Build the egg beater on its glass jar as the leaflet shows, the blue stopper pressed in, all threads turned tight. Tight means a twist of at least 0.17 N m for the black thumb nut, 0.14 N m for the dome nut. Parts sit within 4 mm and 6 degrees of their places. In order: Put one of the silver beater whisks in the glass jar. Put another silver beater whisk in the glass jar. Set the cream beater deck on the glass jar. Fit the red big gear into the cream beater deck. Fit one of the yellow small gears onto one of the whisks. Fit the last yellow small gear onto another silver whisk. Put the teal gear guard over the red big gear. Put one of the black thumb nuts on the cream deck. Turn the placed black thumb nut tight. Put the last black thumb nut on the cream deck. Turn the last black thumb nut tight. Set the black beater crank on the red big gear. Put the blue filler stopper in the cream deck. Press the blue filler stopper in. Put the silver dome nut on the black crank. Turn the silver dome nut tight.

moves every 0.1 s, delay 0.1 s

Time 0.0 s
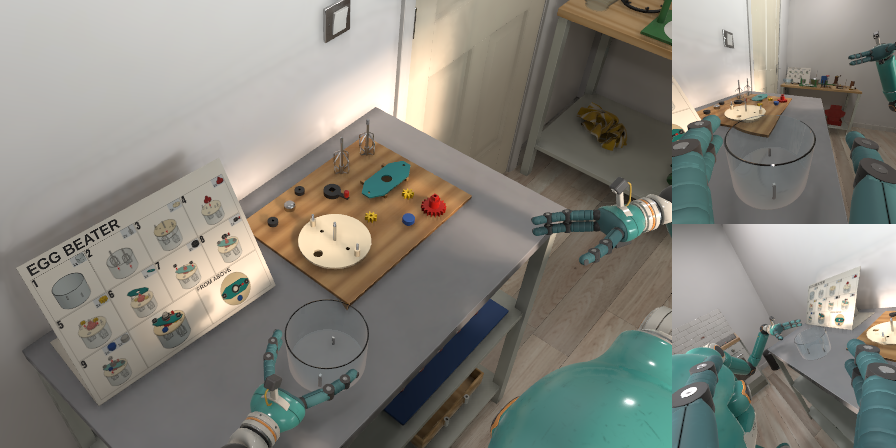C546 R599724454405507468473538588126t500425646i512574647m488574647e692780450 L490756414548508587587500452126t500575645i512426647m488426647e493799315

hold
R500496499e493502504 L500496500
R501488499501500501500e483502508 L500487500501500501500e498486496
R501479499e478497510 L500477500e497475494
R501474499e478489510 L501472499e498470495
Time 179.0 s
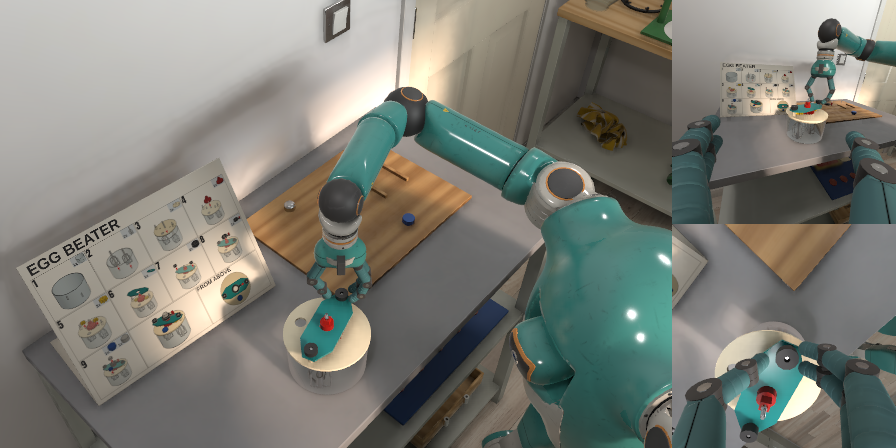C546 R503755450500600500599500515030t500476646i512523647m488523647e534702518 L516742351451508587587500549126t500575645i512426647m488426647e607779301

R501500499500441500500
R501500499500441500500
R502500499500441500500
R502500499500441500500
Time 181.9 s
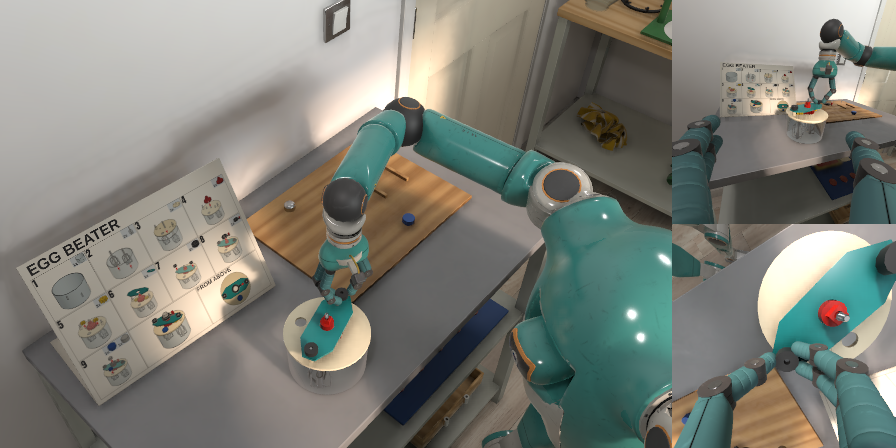C546 R504755451500600500404500472016t500484647i512516648m488519647e533709518 L516742351451508587587500549126t500575645i512426647m488426647e607779301

R500501499500559499500t500507496i500494497m500491497
R500500498500559500500t500508496i500493497m500491497
R500500498500559500500m500492498
R499500498500559500500t500508497
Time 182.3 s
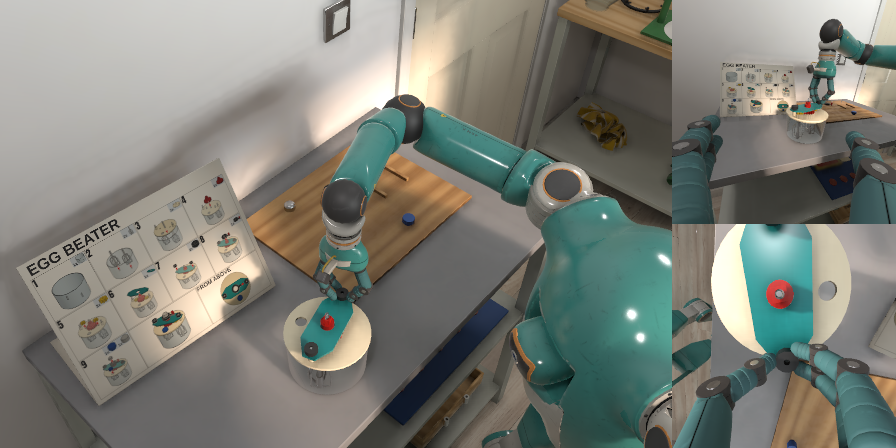C546 R504756450501600500416500555014t500485645i512515647m488517646e533707518 L516742351451508587587500549126t500575645i512426647m488426647e607779301

R499500499500559500500t500509497i500493498
R499500499500559500500e501494500
R499500499500559500500
R498500499500559500500m500491497
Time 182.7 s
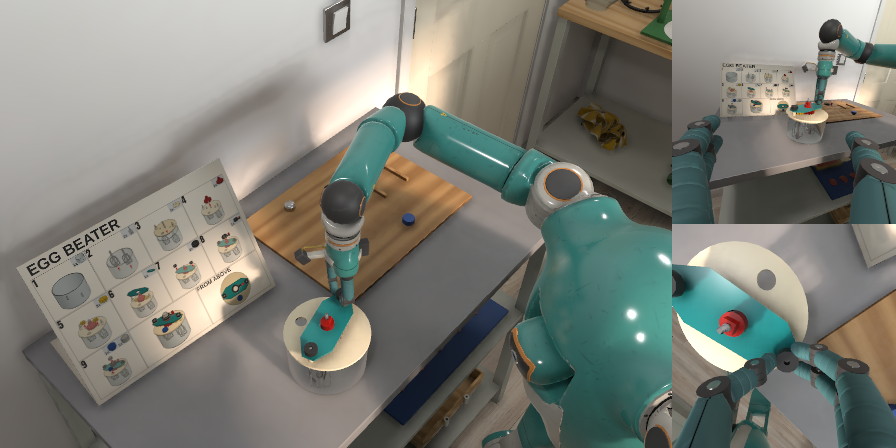C546 R503756450500600500488500599014t500485645i512515647m488517647e533706518 L516742351451508587587500549126t500575645i512426647m488426647e607779301

R498500500500559500500t500509496i500492497
R498500500500559500500t500510496
R498500501500559500500i500491497
R499500501500559500500m500490497e502493501
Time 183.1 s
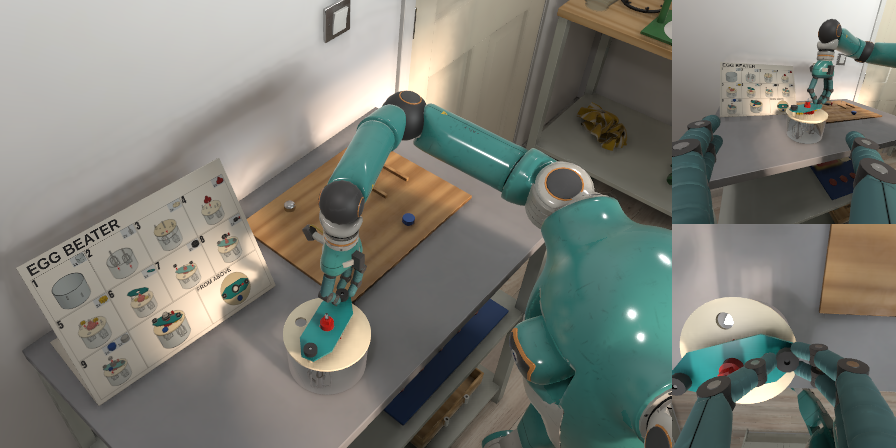C546 R503756450501600500568499573014t500485645i512515647m488517647e533704517 L516742351451508587587500549126t500575645i512426647m488426647e607779301

R499500501500559500500t500511496
R499500501500559500500
R499500502500560500500
R500500502500560500500
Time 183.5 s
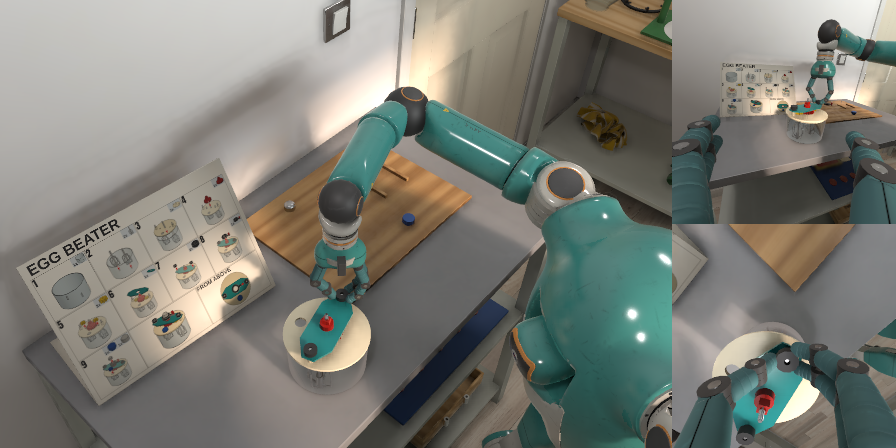C546 R503756450501600500600499495014t500485645i512515647m488517647e534702518 L516742351451508587587500549126t500575645i512426647m488426647e607779301

R501500501500559500500
R501500501500559500500e502493501
R501500501500559500500
R501500501500558500500
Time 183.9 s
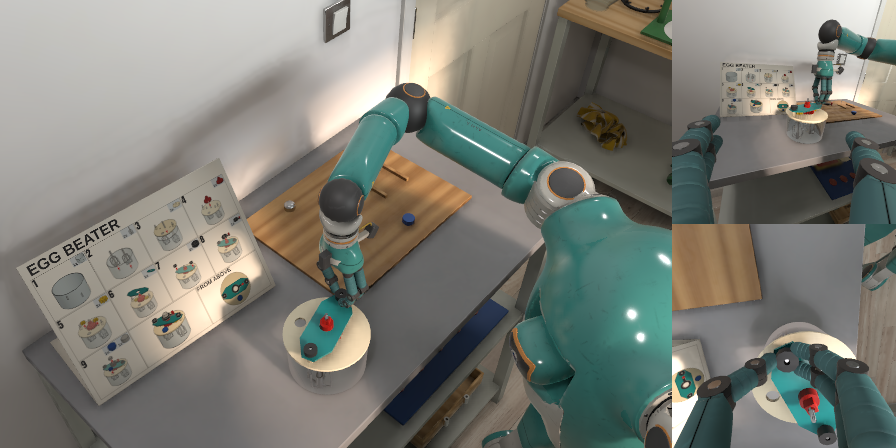C546 R503756451500600500560500420014t500485646i512515647m488517647e535700518 L516742351451508587587500549126t500575645i512426647m488426647e607779301

R501500501500552500500
R501500501500543500500
R501500500500525500500
R500500500500509500500
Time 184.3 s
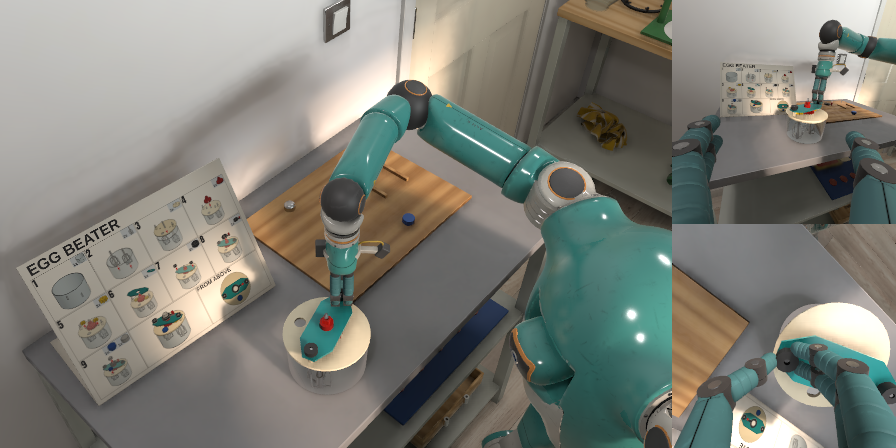C546 R503756451500600500495500400014t500485646i512515647m488517647e535699519 L516742351451508587587500549126t500575645i512426647m488426647e607779301

R500500500
hold
Rt500508497i500493498m500492498
R500500500500498500500t500503499i500498499m500497499
R500499500500494500500t500499500i500501500m500501500
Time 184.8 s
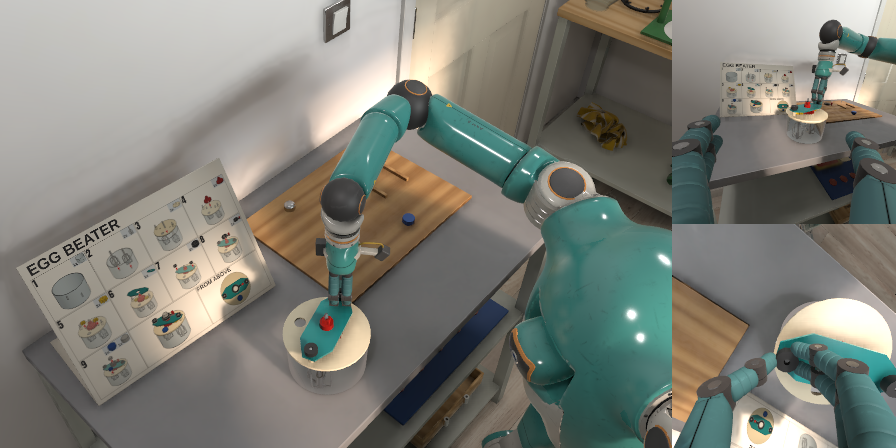C546 R503756451500600500493500400014t500485646i512515647m488517647e535699519 L516742351451508587587500549126t500575645i512426647m488426647e607779301

R500499500500486500500t500498500i500502500m500502500
R499499500501477500500t500497500i500503500m500503500
R498499500501464500500t500496500i500504500m500504500
R498499500500452500500t500493499i500506499m500507499e499500498
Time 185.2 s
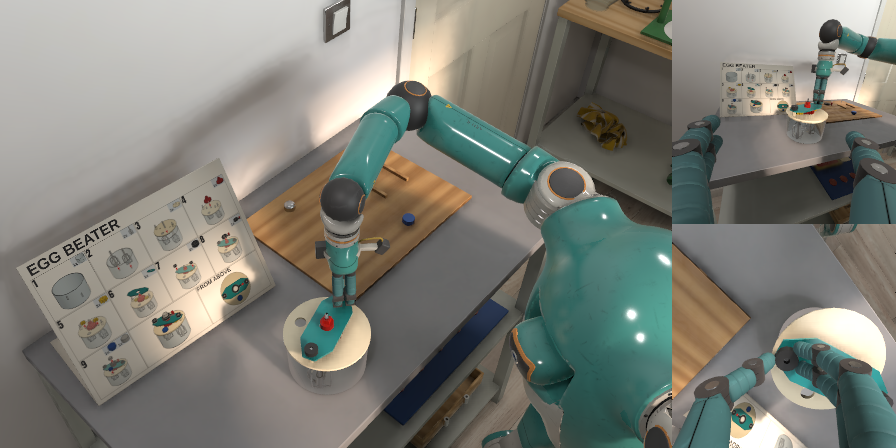C546 R503756451500600501519501402020t500482646i512518647m488519647e535699519 L516742351451508587587500549126t500575645i512426647m488426647e607779301

R498499500500446500500m500504500
R498499499500445500500t500496500i500503500m500502500
R499501498500445500500
R499500498500446500500
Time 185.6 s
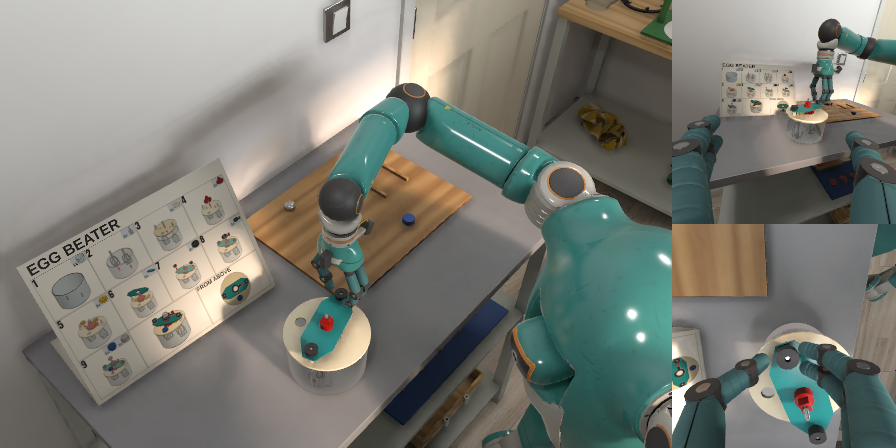C546 R502755451500600500583500444030t500476645i512523646m488524647e534700518 L516742351451508587587500549126t500575645i512426647m488426647e607779301

R500500498500445500500m500499500
R500500499500445500500e499502499
R501500499500445500500
R501500498500445500500
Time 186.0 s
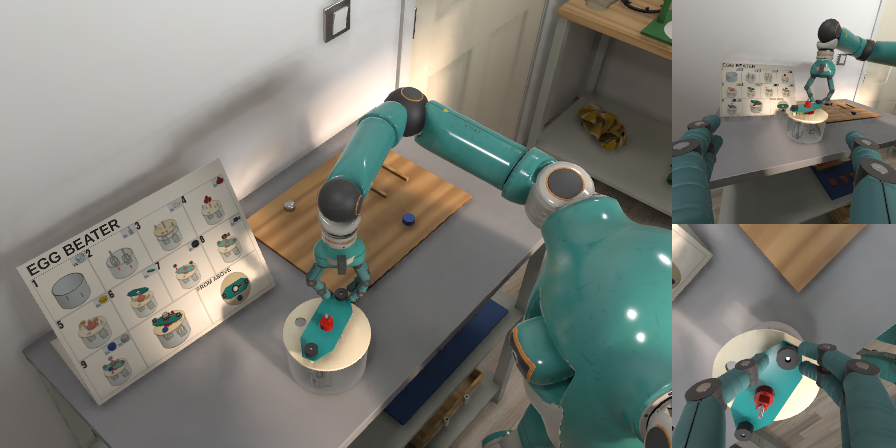C546 R502755450500600500598500521031t500475646i512523647m488523647e534702518 L516742351451508587587500549126t500575645i512426647m488426647e607779301

R501501498500445500500
R501500499500445500500
R502500500500445501500e500501500
R502500500500445501500
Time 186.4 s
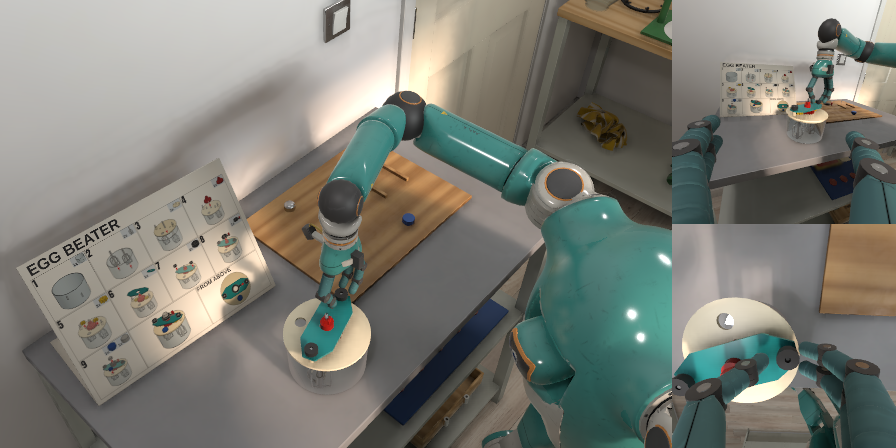C546 R503755450501600500552500586030t500475646i512523647m488523647e533704517 L516742351451508587587500549126t500575645i512426647m488426647e607779301

R501499500500445500500
R501500500500445500500
R502500500500445500500
R502500501500445500500
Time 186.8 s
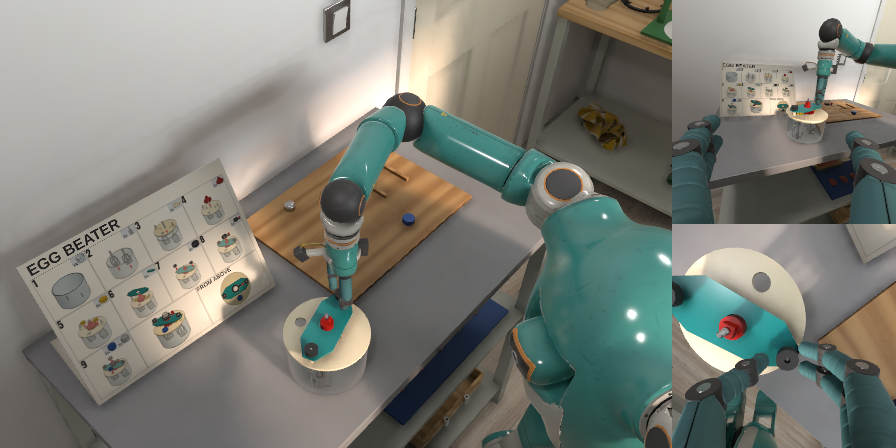C546 R503755450500600500474500596030t500475646i512523647m488523647e533706518 L516742351451508587587500549126t500575645i512426647m488426647e607779301

R502500501500445500500e501501501
R501501501500445500500
R500500501500445500500
R500501502500445500500
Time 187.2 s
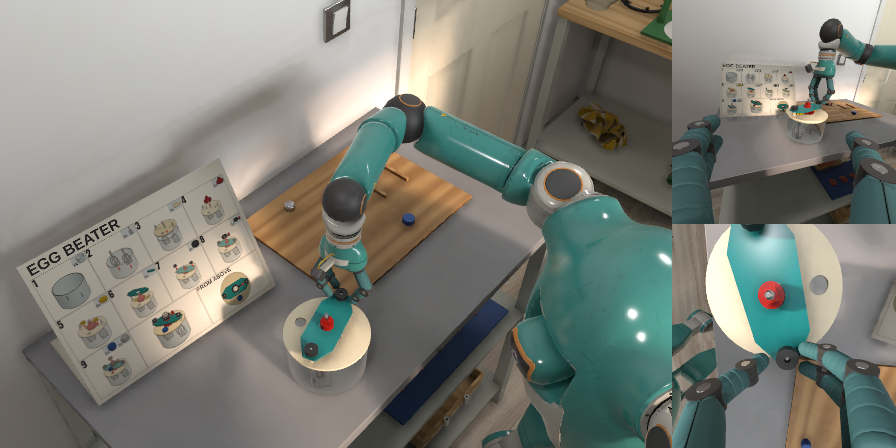C546 R504755450500600500412500547030t500475646i512523647m488523647e533707518 L516742351451508587587500549126t500575645i512426647m488426647e607779301

R500500502500445500500
R500500502500445500500e500501500
R500500501500445500500
R499500501500447500500
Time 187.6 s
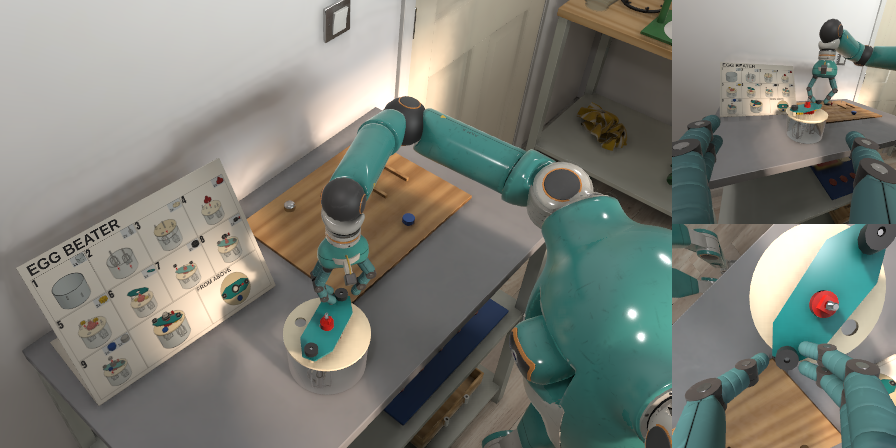C546 R504755451501600500405501469030t500475646i512523647m488523647e533708518 L516742351451508587587500549126t500575645i512426647m488426647e607779301

R499501501500452500500
R499501501500460500500
R499501501500476500500
hold
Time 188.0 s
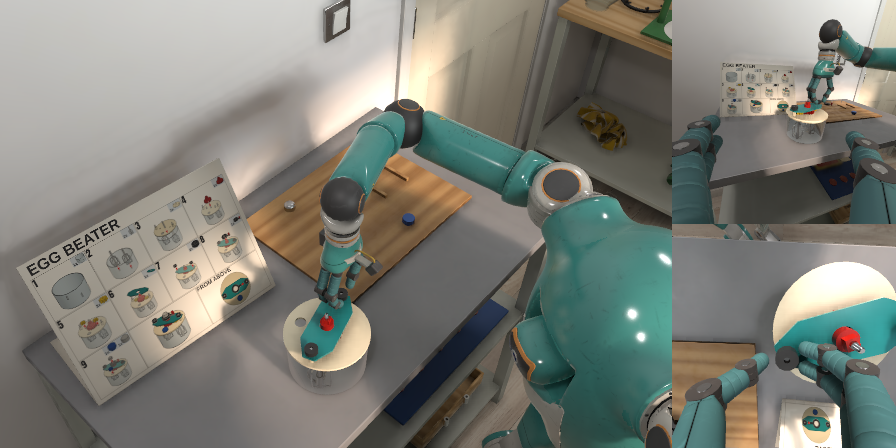C546 R503756451501600500443501418030t500475646i512523647m488523647e533710518 L516742351451508587587500549126t500575645i512426647m488426647e607779301

R500500500
hold
Rt500505500i500495500m500495500
Rt500506500m500494500
R501500500i500494500
